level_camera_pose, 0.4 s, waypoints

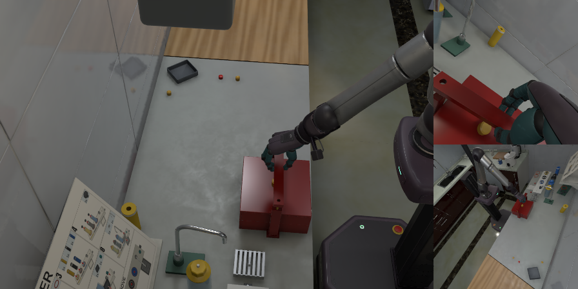R 179 1163 900, 0 100 1, -100 0 9, 23, tips 15 26 124, 23 65 125, 6 65 125, -10 42 56, -22 42 51. Base. Camera 1363, 0 76 65, 100 0 0
R545791475500600501400500509023t500500500i500500500m500500500r500500500l500500500 B500500500

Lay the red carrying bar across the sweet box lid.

R545791475500600501400500509009t501514497i499493499m500495499
